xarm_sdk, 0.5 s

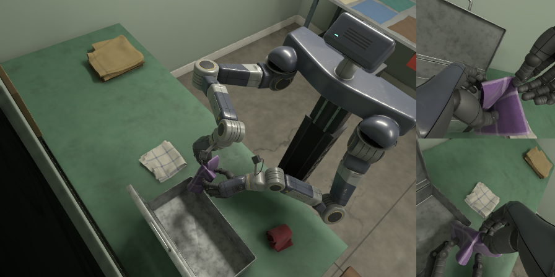R 507 -130 1104, -1 24 -97, 17 -96 -24, 0, tips 15 47 122, 21 58 126, 4 55 124, -13 52 122, -27 54 110. L 503 -90 1051, 11 -88 -47, -99 -13 1, 50, tips 15 -14 124, 21 -79 126, 4 -80 125, -12 -80 122, -27 -82 109. Base. Camera 935 265 2041, -44 -40 -80, -77 63 10
right.set_servo_cartesian([507.2, -129.8, 1103.7, -166.4, -1.6, 9.9])
right.set_gripper_position(0)
right.move_thumb(15.0, 47.5, 121.5)
right.move_index(20.9, 58.3, 125.8)
right.move_middle(3.9, 54.7, 124.4)
right.move_ring(-12.7, 51.7, 122.0)
right.move_little(-27.2, 54.0, 109.6)
left.set_servo_cartesian([502.5, -90.3, 1051.1, 179.4, -62.1, -82.2])
left.set_gripper_position(445)
left.move_thumb(15.2, -14.3, 124.3)
left.move_index(21.0, -79.4, 125.5)
left.move_middle(4.1, -79.7, 125.3)
left.move_ring(-12.4, -80.0, 121.5)
left.move_little(-27.4, -82.2, 109.0)
base.move(0.0, 0.0, 0.0)

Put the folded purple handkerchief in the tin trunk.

right.set_servo_cartesian([507.2, -130.0, 1103.8, -166.4, -1.6, 9.9])
right.move_thumb(18.3, 67.9, 110.8)
right.move_index(19.8, 40.4, 118.5)
right.move_middle(4.4, 50.1, 122.0)
right.move_ring(-12.7, 51.7, 122.1)
right.move_little(-27.0, 54.0, 109.6)
left.set_servo_cartesian([502.9, -94.8, 1049.5, 179.4, -62.1, -82.1])
left.set_gripper_position(383)
left.move_thumb(15.3, -19.4, 124.3)
left.move_index(21.0, -76.3, 125.5)
left.move_middle(4.1, -78.2, 125.3)
left.move_ring(-12.4, -76.9, 121.5)
left.move_little(-27.4, -79.1, 109.0)
